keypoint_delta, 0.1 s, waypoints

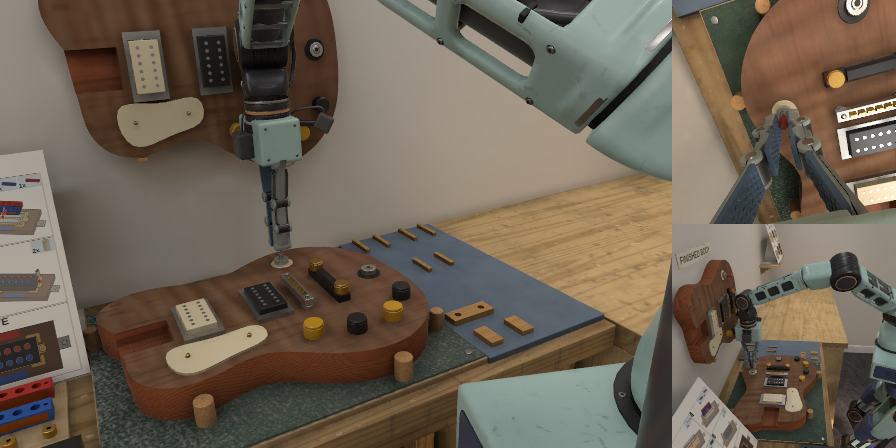R -103 309 767, 0 100 0, 44 0 -90, 11. Base. Camera 412, -2 36 93, 100 5 0

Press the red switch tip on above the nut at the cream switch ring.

R499512500504500496500500504 B501500500
